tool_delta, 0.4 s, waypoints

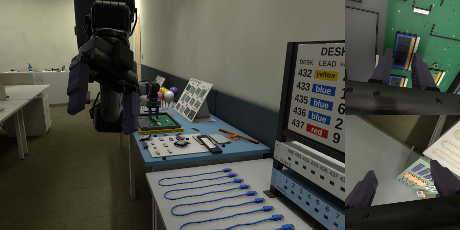R -102 101 381, 8 74 -67, 61 49 62, 94. L -125 449 1678, 0 100 1, 96 0 28, 35. Base. Camera 490, 0 25 97, 100 -1 0

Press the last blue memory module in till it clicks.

R500500500 L500500500500500501472 B500500500
